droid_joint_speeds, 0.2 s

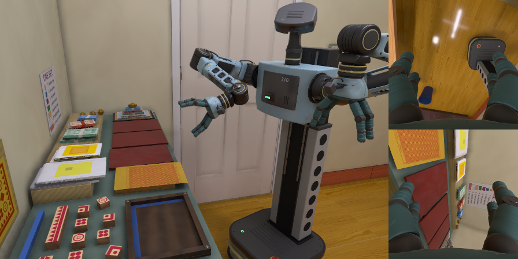R joints 109 16 -110 116 41 -102 119, 529 -63 148, 86 -30 -40, 38 -13 91, 112, tips 19 -66 131, 19 66 131, -19 66 131, -19 -66 131. L joints 12 113 7 103 -63 103 -75, 367 436 235, 0 0 -100, 0 -100 0, 112, tips 19 66 131, 19 -66 131, -19 -66 131, -19 66 131. Torso joints 624. Base. Camera 1051 810 472, -50 -80 -34, -85 53 1

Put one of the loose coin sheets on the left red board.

[-0.12, -0.15, -0.06, -0.15, -0.08, 0.02, 0.07, 0.11, 0.000, 0.049, 0.000, 0.000, -0.049, 0.000, 0.000, -0.049, 0.000, 0.000, 0.049, 0.000, -0.01, 0.00, 0.00, 0.00, 0.00, 0.00, 0.00, 0.00, 0.000, 0.000, 0.000, 0.000, 0.000, 0.000, 0.000, 0.000, 0.000, 0.000, 0.000, 0.000, 0.000, 0.000, 0.000, 0.00]
